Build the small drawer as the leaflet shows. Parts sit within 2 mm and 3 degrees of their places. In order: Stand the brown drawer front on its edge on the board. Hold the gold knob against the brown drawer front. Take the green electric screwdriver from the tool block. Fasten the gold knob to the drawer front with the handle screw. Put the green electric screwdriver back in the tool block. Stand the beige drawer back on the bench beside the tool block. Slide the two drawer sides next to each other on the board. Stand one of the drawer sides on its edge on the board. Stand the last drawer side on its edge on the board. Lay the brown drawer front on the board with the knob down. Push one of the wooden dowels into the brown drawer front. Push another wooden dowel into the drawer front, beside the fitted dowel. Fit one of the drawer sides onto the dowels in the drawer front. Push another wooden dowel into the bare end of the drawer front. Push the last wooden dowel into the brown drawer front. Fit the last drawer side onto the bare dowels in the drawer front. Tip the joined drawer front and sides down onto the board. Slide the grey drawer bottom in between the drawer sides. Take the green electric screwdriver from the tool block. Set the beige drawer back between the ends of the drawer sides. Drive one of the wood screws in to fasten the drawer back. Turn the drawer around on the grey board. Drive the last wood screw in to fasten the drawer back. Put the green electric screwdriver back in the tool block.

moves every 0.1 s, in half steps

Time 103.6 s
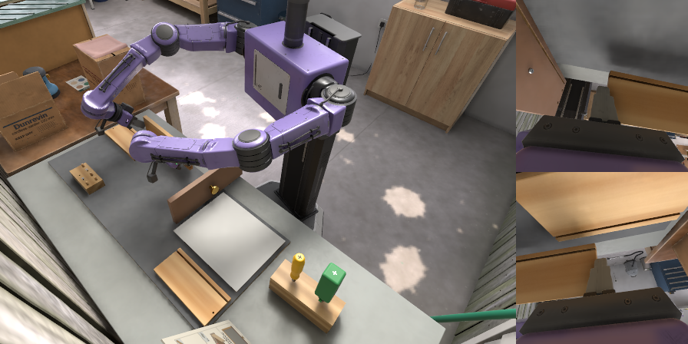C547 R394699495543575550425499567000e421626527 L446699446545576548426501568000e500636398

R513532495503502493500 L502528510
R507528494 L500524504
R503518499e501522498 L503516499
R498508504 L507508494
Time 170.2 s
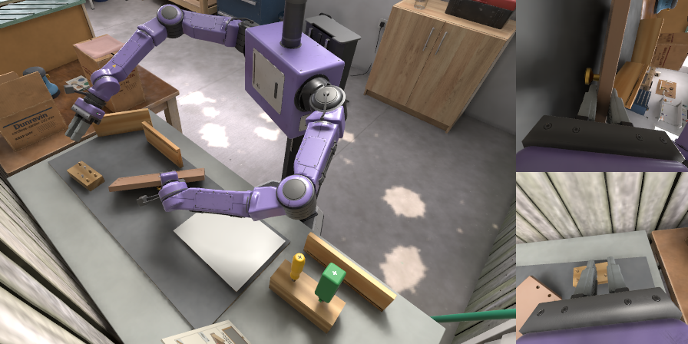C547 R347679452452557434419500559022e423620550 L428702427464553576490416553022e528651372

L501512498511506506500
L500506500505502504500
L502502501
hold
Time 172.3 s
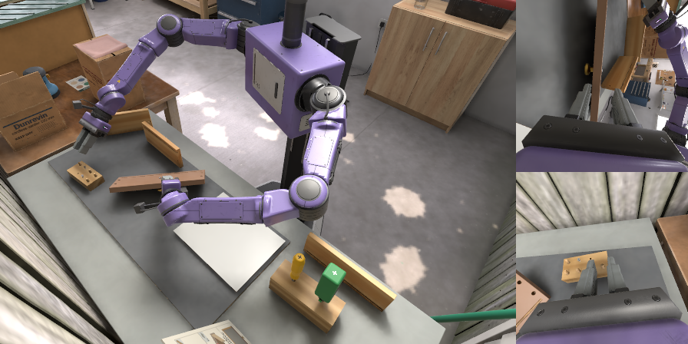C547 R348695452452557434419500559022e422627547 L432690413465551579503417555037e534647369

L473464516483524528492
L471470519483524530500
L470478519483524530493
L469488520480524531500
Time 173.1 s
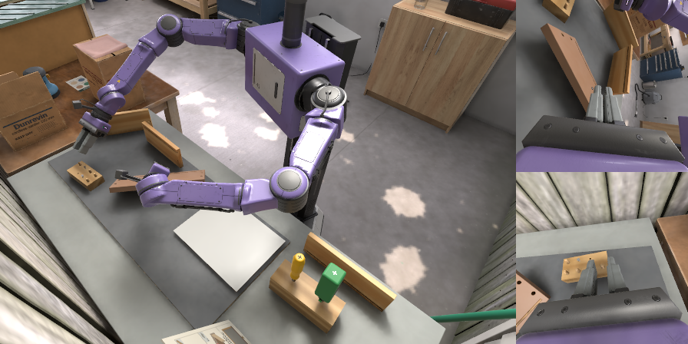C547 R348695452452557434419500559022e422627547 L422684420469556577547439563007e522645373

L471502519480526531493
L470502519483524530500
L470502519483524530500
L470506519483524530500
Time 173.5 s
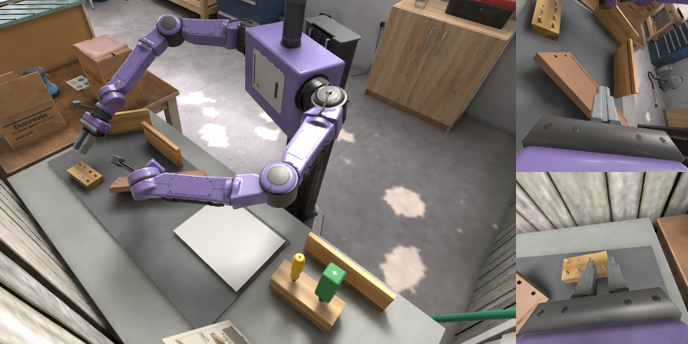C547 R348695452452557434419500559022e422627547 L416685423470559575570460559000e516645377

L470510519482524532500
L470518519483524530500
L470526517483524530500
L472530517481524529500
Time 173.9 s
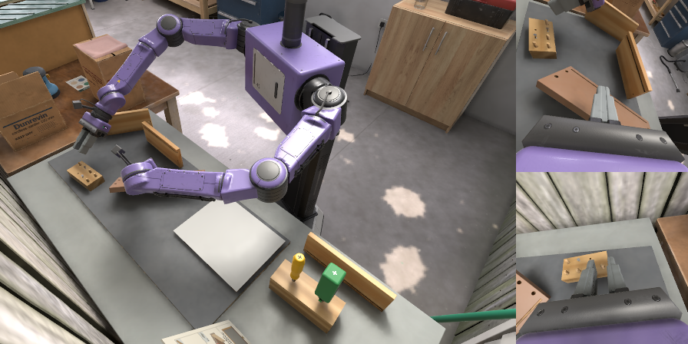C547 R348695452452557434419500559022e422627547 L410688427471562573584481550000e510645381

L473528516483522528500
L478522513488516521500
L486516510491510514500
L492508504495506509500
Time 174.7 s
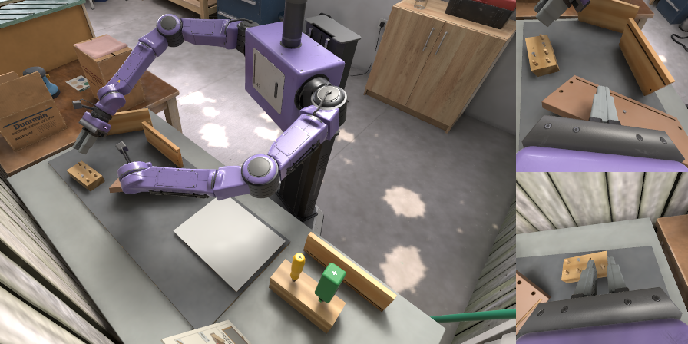C547 R348695452452557434419500559022e422627547 L406692429469564570592500540000e506647385

L500514500
L500524500500498500500
L501530498
L501532496
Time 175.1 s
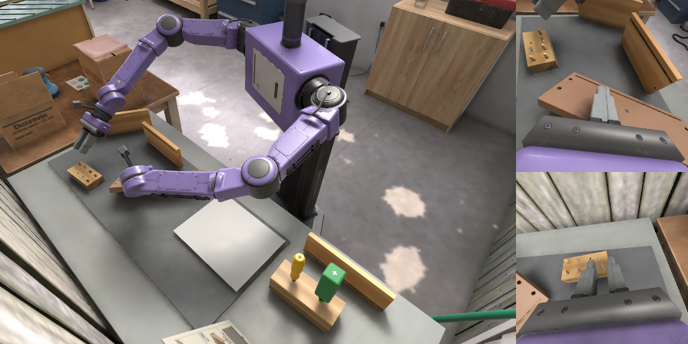C547 R348695452452557434419500559022e422627547 L406697429469564570591500541000e506649386

L502526494
L501520492500498500500
L502514488
L501512485
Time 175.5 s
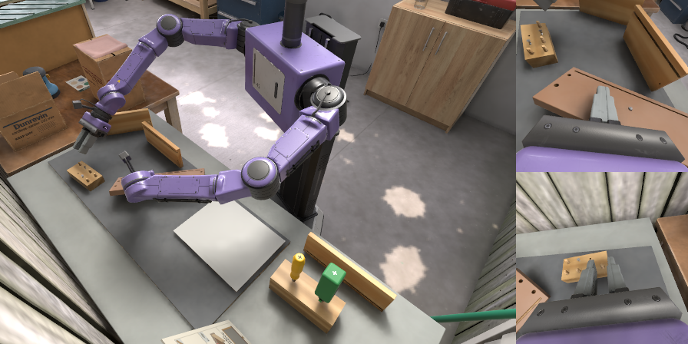C547 R348695452452557434419500559022e422627547 L406701428468564570591500541000e506651387

L502510484
L501510485
L501510485
L503512486
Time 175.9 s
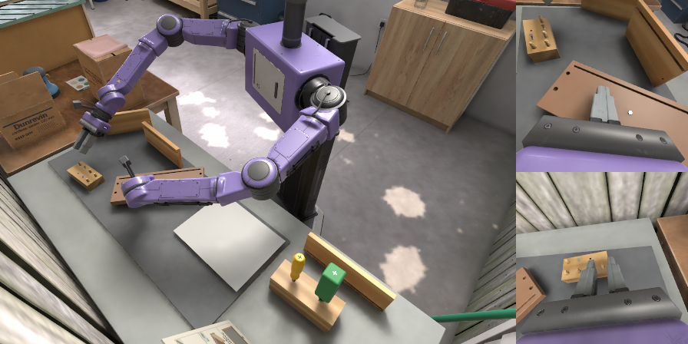C547 R348695452452557434419500559022e422627547 L406702425468564570591500541000e506651387

L502512488
L502510490
L503510493
hold
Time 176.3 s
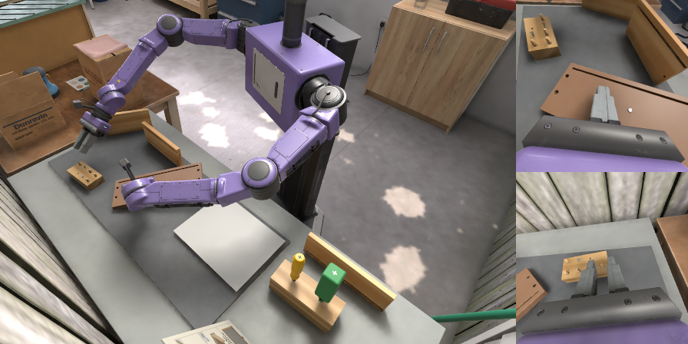C547 R348694452452557434419500559022e422627547 L406703424468564570591500541000e506652387

hold
L501510496499502497500
hold
hold
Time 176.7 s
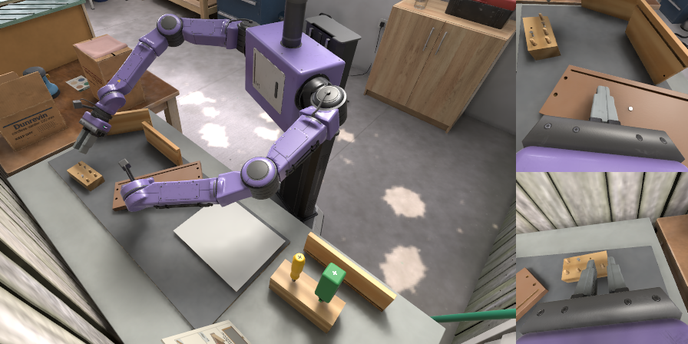C547 R348694452452557434419500559022e422627547 L406703423469563571591500541000e506652387

hold
hold
hold
L503510499
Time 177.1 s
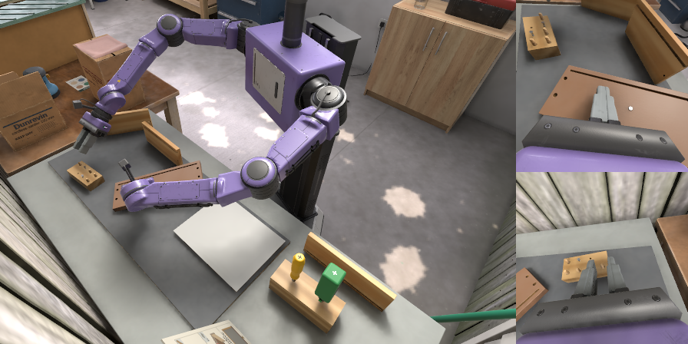C547 R348694452452557434419500559022e422627547 L406703423469563571591499541000e506652387

L503512499
hold
L501514498
hold
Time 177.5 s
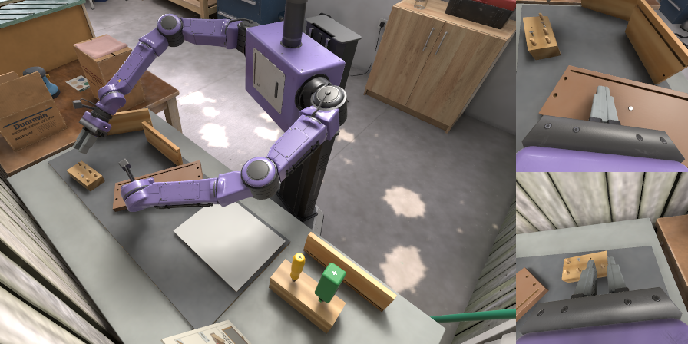C547 R348694452452557434419500559022e422627547 L407703423469563571591499541000e506652387

hold
hold
hold
R496506494
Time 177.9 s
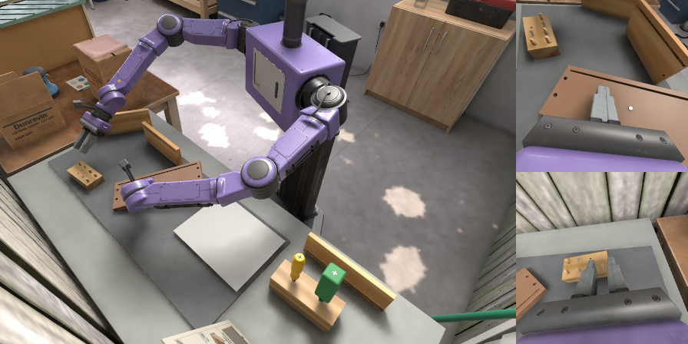C547 R348694452452557434419500559022e422627547 L407703423469563571591499541000e506652388

R493512489
R488522481
R484528475502498501500
R484532473
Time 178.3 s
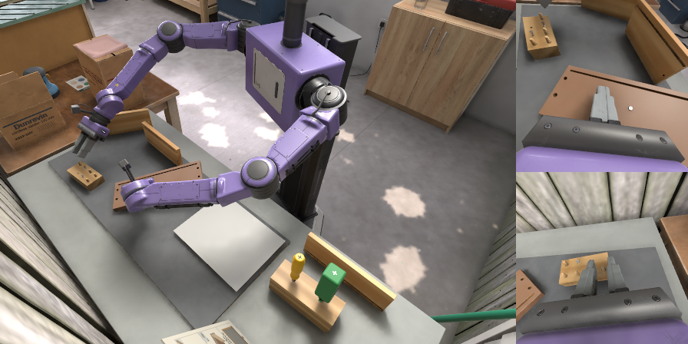C547 R346698449452557434419500558022e422631544 L407703423469563571591499541000e506652388

R487532478500498500500
R489530483
R491526490
R492520493
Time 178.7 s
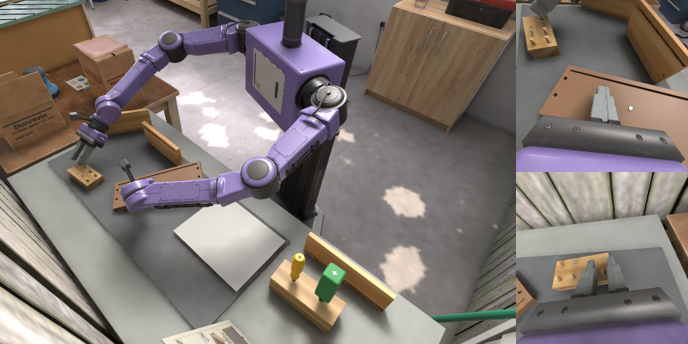C547 R344703446452557433418500558022e423639540 L407703423469563571591499541000e506652388

R496514494
R497508497
hold
hold
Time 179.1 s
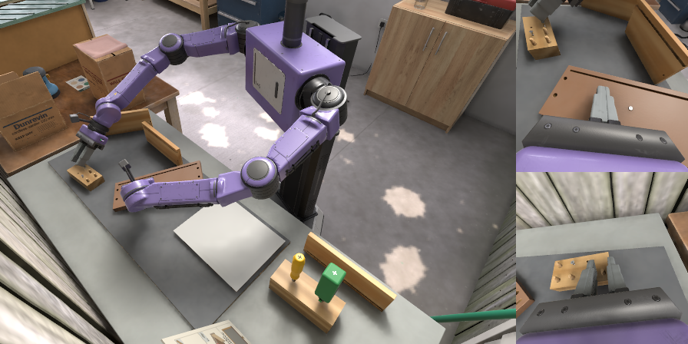C547 R344704446452557433419500558022e423641539 L407703423469563571591499541000e506652388

R498502499501500498478
hold
hold
hold
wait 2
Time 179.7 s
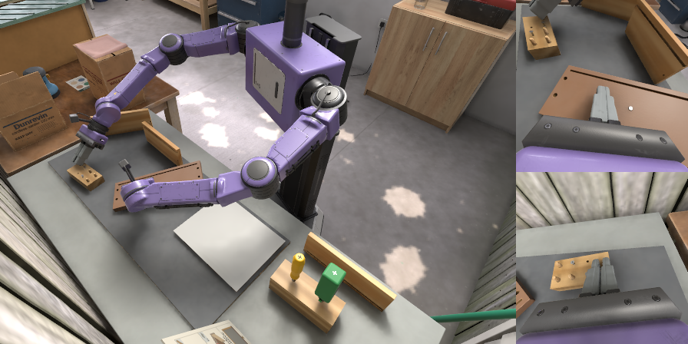C547 R344704446453558433419500558006e423641539 L407703423469563571591499541000e506652388

hold
hold
hold
hold
R495504496
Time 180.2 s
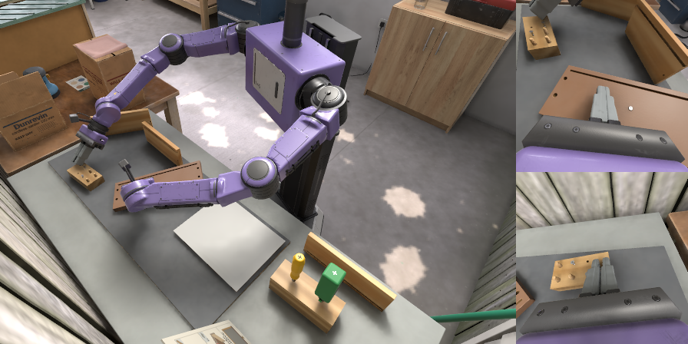C547 R344704446453558433419500558006e423641539 L407703423469563571591499541000e506652388

hold
hold
hold
R499500497
R499492497
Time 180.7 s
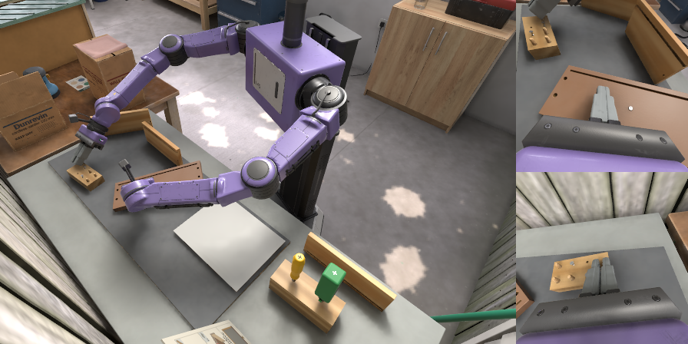C547 R344704446453558433419500558006e423642539 L407703423469563571591499541000e506652388

R501476498500498500500
R504462495
R518448485501490498500
R536442473500482494500
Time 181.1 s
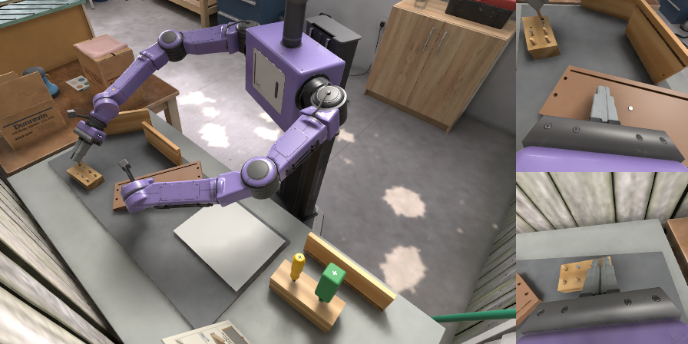C547 R345698445454558432417500556006e423637540 L407703423469563571591499541000e506652388

R558446460499470491500
R575456449498462489500
R587474443498458489500
R591486438498456489500
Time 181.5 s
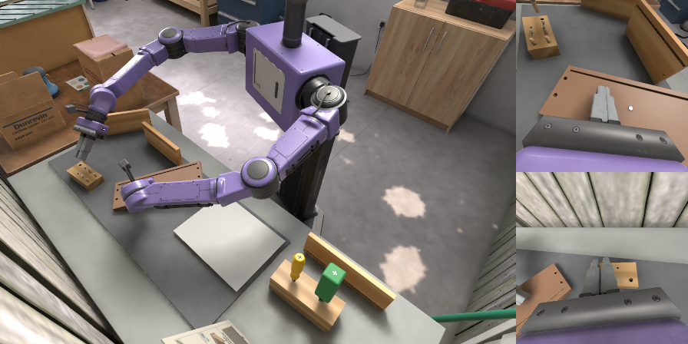C547 R358689437473559424408506538006e422637542 L407703423469563571591499541000e506652388

R593502439499456487500
R591512440499456487500
R587528445499458487500
R581538449498460489500
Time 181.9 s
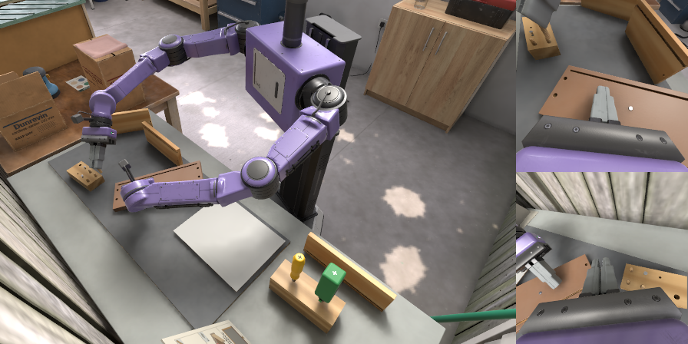C547 R375690426499560420402514511006e424642536 L407703423469563571591499541000e506652388

R564538460499468491500
R545532472498478493500
R523520485499488497500
hold
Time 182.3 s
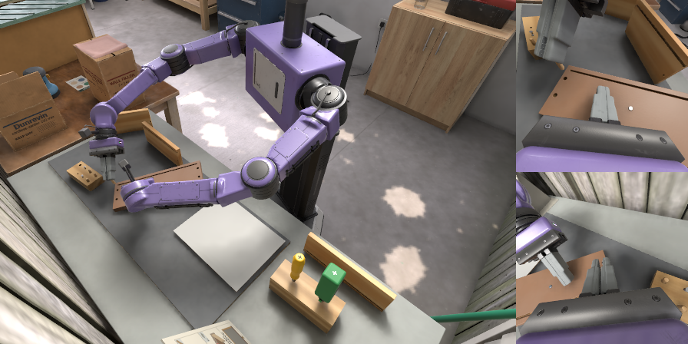C547 R384696420515559420402518495006e426646529 L407703423469563571591499541000e506652388

hold
hold
R499504491
R499506478503500499500
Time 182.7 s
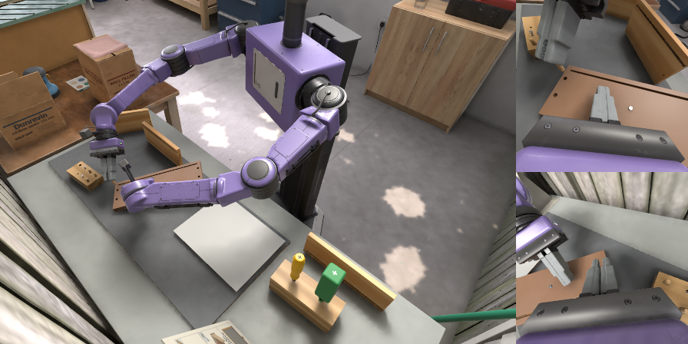C547 R385696420515559420402518494006e426646528 L407703423469563571591499541000e506652388

R501508462
R502510449
R504514450
R505518459
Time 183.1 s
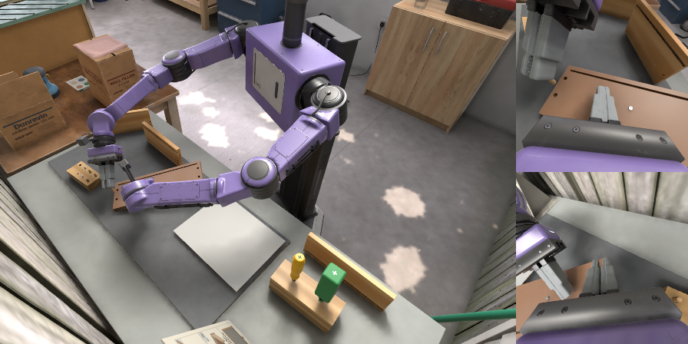C547 R385697412516559421402519494006e430647517 L407703423469563571591499541000e506652388

R503524475
R502526488500502500500
R501524496
R501522498
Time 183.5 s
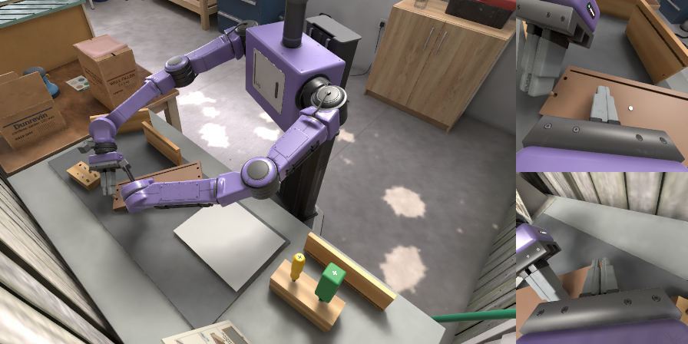C547 R386702409515559421402519495006e433649512 L407703423469563571591499541000e506652388

R500518500
R500516500
R500512500
R500514500
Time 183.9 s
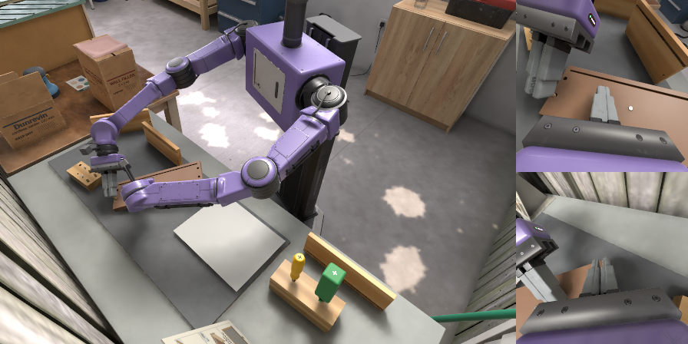C547 R387703409515559420402518495006e433650512 L407703423469563571591499541000e505652388

hold
L500514500
L500514500498500499500
L500516500
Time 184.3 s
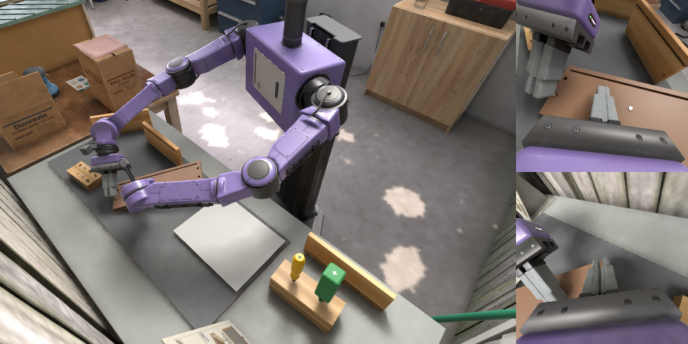C547 R387703409515558420402519495006e433650512 L407703423469563571591500541000e506652387

hold
hold
hold
hold
R498512499
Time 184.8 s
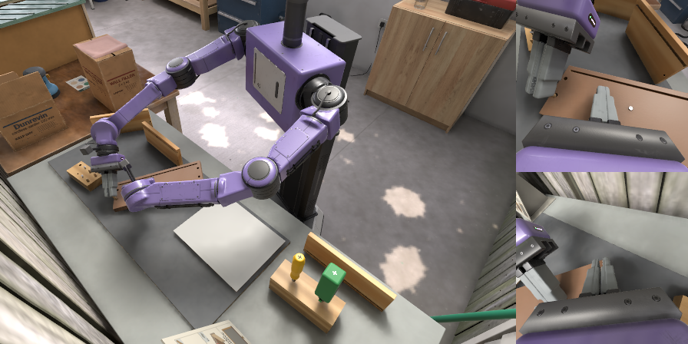C547 R387703409515558420402519495006e433650512 L407703423468563571591500541000e506652387

hold
R500510500
hold
R501510498
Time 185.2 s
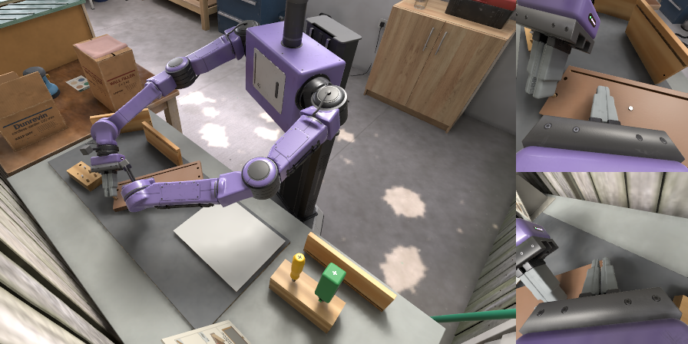C547 R387703409515559420402518495006e433650512 L407703423468563571591500541000e506652387

R499510497
R497510497
hold
R494512498
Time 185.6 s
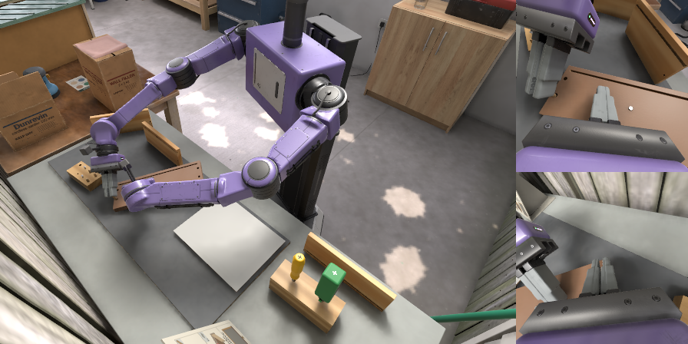C547 R387703409515559421402519495006e434650511 L407703423468563571591500541000e506652387

L500514500
R496510500502500501500
R495510502 L500516500
hold
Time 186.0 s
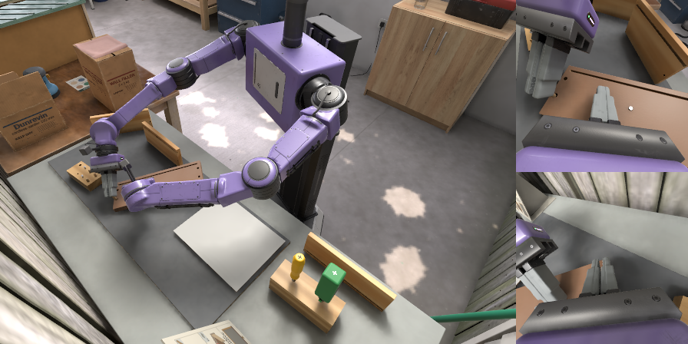C547 R387703409516559421402519495006e434650511 L407703423468563571591500541000e506652387

R497510503
R499510504
R500510506
R500510504
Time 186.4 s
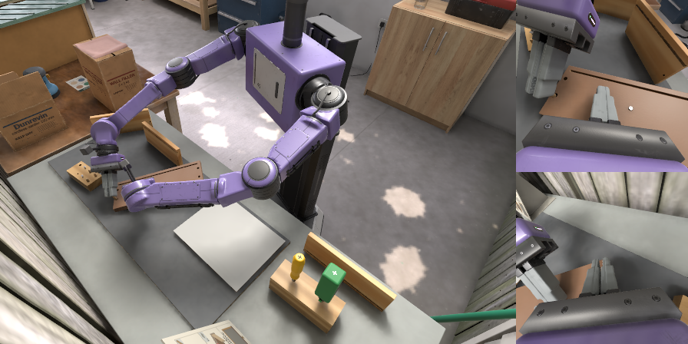C547 R387703409515559420402519495006e433650513 L407703423468563571591500541000e506652387

hold
R499510497
hold
hold
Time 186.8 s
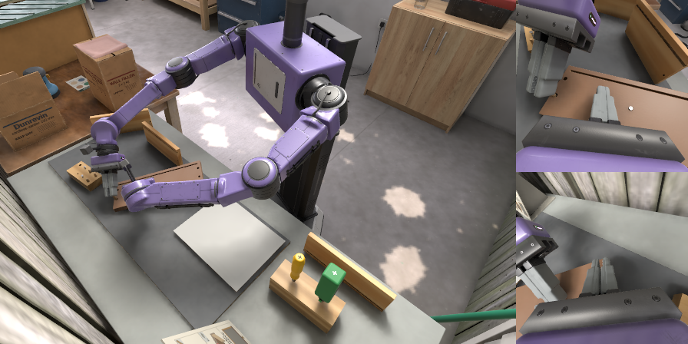C547 R387703410515559421402519495006e433650513 L407703423468563571591500541000e506652387

hold
R498510499
R501510498
R501510496
R501510492
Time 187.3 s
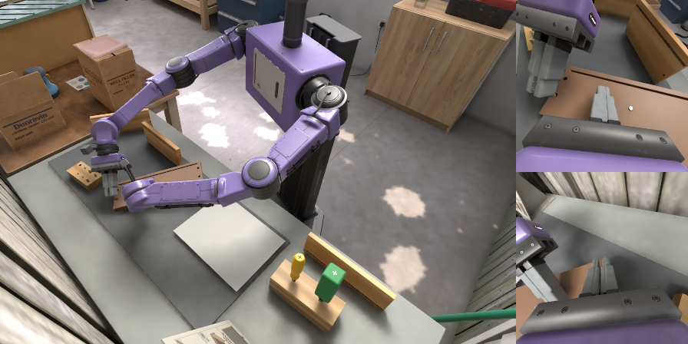C547 R387703410515559421402519495006e433650513 L407703423468563571591500541000e506652387

R502510490
hold
R502510490
hold
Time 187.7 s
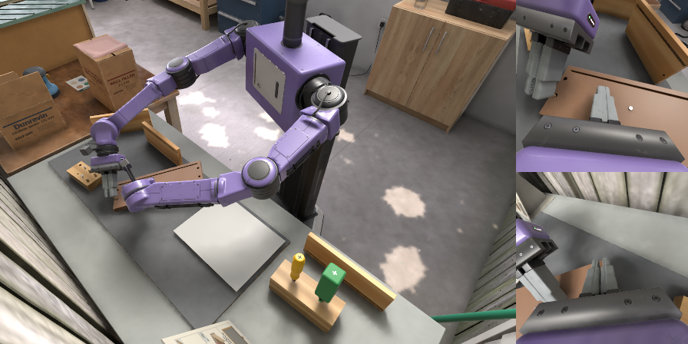C547 R387703409515559421402518495006e434650511 L407703423468563571591500541000e506652387

R498512493
R497510497
R496510499
R494512500
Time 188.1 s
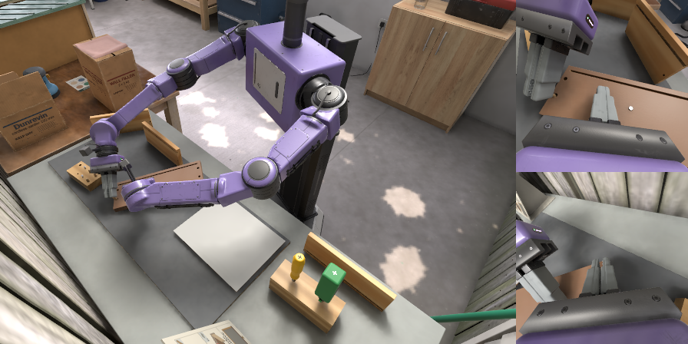C547 R387703408515559421402519495006e434650509 L407703423468563571591500541000e506652387

R493512502
R492512505
hold
R491512507
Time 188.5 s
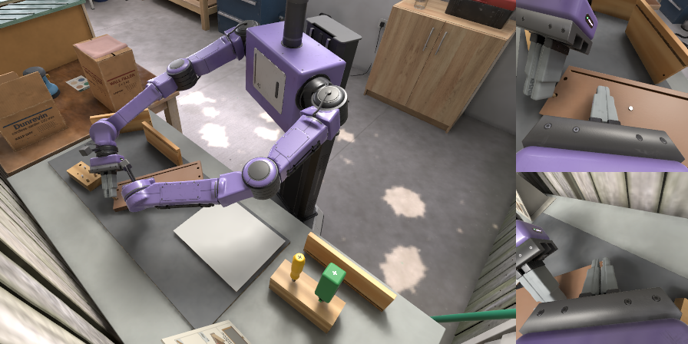C547 R387703408516558420402519495006e435650509 L407703423468563571591500541000e506652387

R490512509
R489512511
R494508504
R497508501
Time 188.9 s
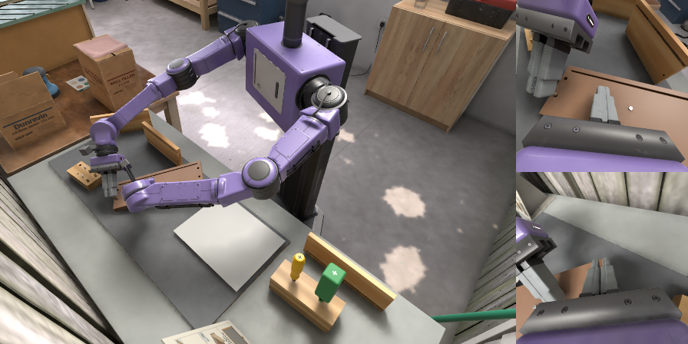C547 R386704409516559421402519495006e434650510 L407703423468563571591500541000e506652387

R498508499502500501500
R498510499
R498510499503498499500
R498512499
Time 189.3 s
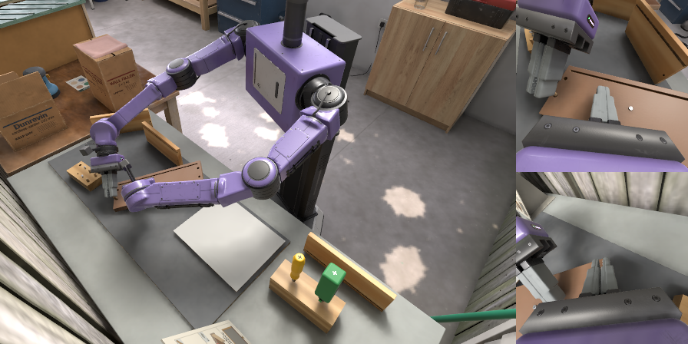C547 R387704409516559421402519494006e434650510 L407703423468563571591500541000e506652387

R497512501503500499500
R496512500
R496512500503500499500
R497512501
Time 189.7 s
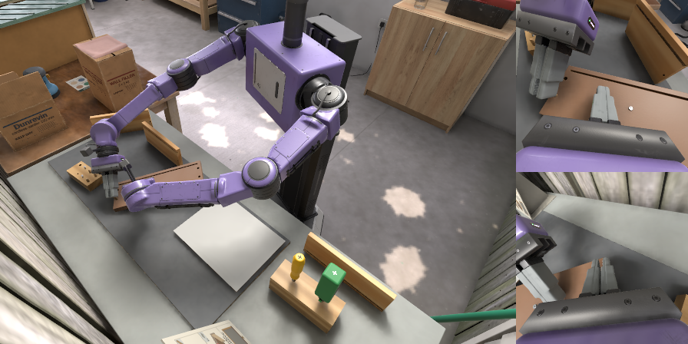C547 R387705409517559421402520494006e435650509 L407703423468563571591500541000e506652387

hold
R497510501
R499510502503498499500
R500510500
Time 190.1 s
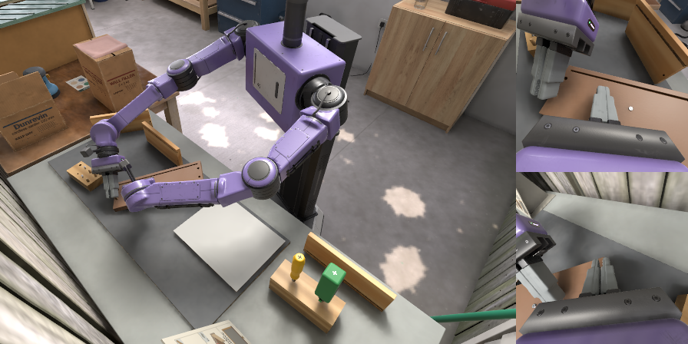C547 R387705410517559421402520494006e435650509 L407703423468563571591500541000e506652387

R500512500504500500500
hold
R499512502504500501500
hold
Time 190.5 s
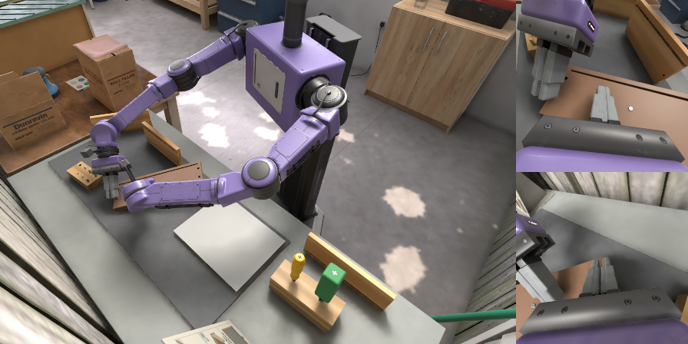C547 R387706410517560422402520494006e435650509 L407703423468563571591500541000e506652387

R498512499
R498512499
R498512499
R498510499502500501500
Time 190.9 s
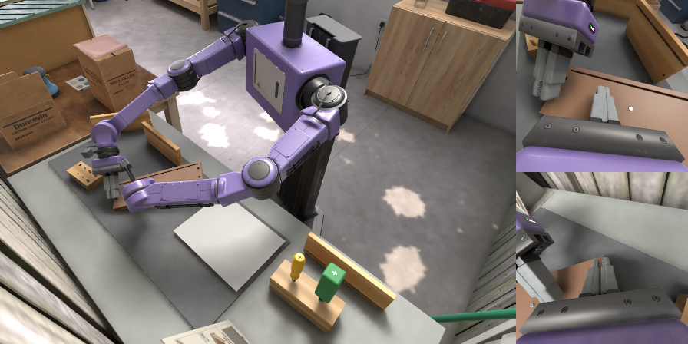C547 R387706410517561422402519494006e435650508 L407703423468563571591500541000e506652387

R500512500504498501500
R500512500
hold
R498512499
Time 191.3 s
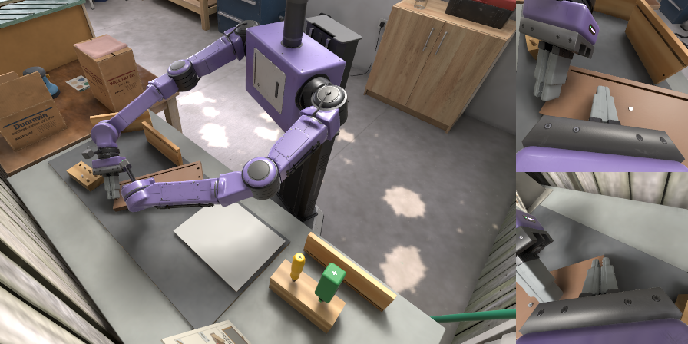C547 R387707410517561423402519493006e436650508 L407703423468563571591500541000e506652387

R500512500503500499500
hold
R499512502504500500500
hold
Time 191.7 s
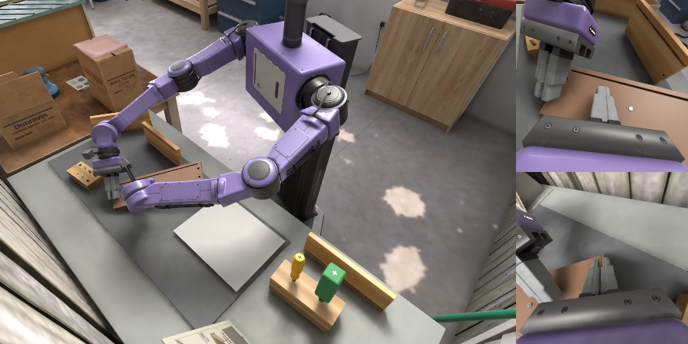C547 R388707410517562423402519493006e436651508 L407703423469563571591500541000e506652387

hold
R498510499502500501500
hold
R496502499500500500500
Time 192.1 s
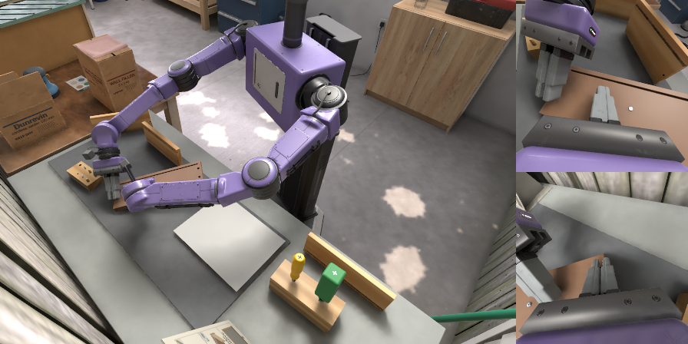C547 R388708410517562424402518493006e436651508 L407703423469563571591500541000e506652387

hold
hold
hold
hold
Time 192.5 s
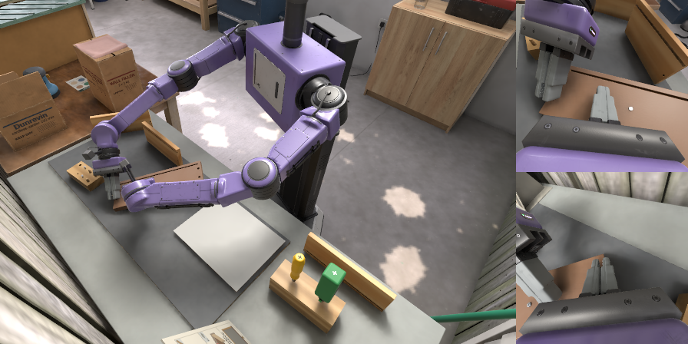C547 R388708410517562424402518493006e435651508 L407703423469563571591500541000e506652387

R496502499500500500508
hold
R497502497500500500515
L498514499
